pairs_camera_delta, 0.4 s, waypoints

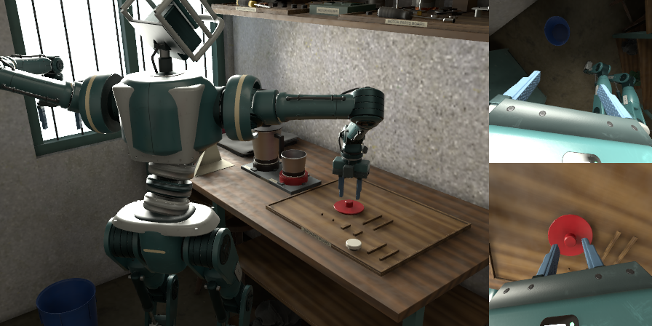R 348 103 1616, 3 93 37, 91 13 -39, 44. L -629 -130 1683, 2 93 37, 100 0 -8, 110. Base. Camera 779, -3 -93 -38

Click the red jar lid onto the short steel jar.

R: position x=+1 y=+27 z=+12 rotation rx=-0.1 ry=+0.0 rz=+0.1 | L: position x=+0 y=+0 z=+0 | base forward=+0 left=+0 turn_left=+0.0
